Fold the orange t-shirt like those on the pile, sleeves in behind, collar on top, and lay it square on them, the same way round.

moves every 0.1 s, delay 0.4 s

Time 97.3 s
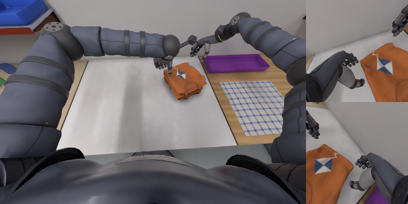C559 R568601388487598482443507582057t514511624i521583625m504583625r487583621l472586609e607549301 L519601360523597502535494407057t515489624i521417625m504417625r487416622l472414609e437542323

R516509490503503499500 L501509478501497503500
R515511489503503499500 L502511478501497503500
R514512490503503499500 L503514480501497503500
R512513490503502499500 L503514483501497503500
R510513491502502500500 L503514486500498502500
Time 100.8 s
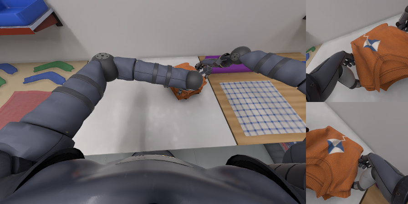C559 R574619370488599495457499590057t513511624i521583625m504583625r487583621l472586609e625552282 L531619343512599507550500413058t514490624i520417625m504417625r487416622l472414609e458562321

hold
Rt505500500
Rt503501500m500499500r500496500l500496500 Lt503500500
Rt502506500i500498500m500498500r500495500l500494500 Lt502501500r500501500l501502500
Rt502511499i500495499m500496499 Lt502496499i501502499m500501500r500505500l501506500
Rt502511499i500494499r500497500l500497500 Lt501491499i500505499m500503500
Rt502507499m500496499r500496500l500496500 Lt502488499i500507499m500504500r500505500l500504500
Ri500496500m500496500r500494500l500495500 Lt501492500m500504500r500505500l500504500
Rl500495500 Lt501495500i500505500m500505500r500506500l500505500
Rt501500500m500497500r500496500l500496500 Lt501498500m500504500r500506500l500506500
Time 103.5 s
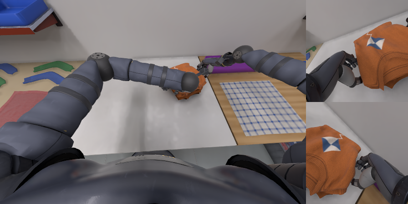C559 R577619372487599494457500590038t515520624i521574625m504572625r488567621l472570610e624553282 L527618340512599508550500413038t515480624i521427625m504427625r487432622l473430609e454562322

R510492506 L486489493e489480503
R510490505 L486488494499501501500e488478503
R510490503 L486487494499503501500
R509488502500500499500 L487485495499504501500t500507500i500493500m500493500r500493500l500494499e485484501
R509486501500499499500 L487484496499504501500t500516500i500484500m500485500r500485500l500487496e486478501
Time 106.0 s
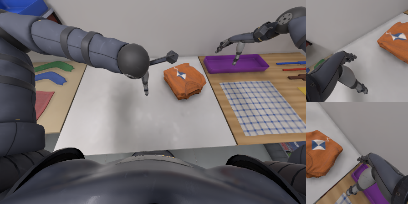C559 R599588374494600497454500589096t515488623i521604625m504606625r487607622l472605602e627544277 L489587328507600502523500403096t515512623i521394624m504394625r488393622l472398604e412531316

R501495498 L495496499500501500500
hold
Ll500498499
hold
hold
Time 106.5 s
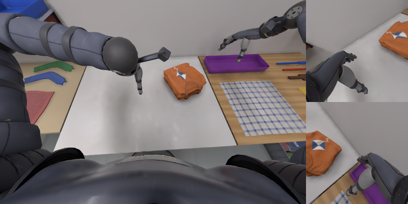C559 R600584373495600498454499589096t515488623i521604625m504606625r487607622l472605602e628543276 L484584327506600501518500402096t515512623i521394624m504394625r488393622l472398603e405530312

hold
hold
hold
hold
hold
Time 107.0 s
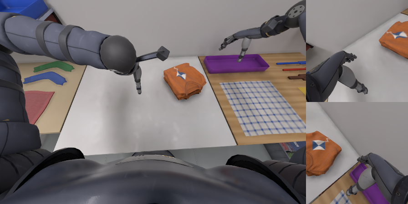C559 R600584373495600498454500589096t515488623i521604625m504606625r487607622l472605602e628543275 L483584327506600501517500402096t515512623i521394624m504394625r488393622l472396602e405530312

hold
hold
hold
hold
hold
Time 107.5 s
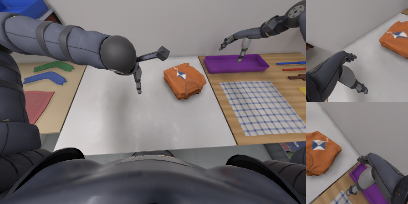C559 R600584373495600498454500589096t515488623i521604625m504606625r487607622l472605602e628543276 L483584327506600501517500402096t515512623i521394624m504394625r488393622l472396602e405530312

hold
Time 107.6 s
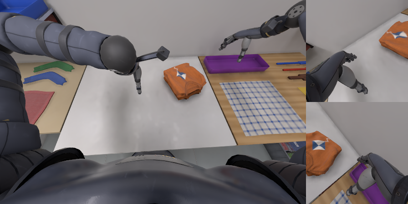C559 R600584373495600498454500589096t515488623i521604625m504606625r487607622l472605602e628543276 L483584327506600501517500402096t515512623i521394624m504394625r488393622l472396602e405530312

hold
hold
hold
hold
hold
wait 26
done
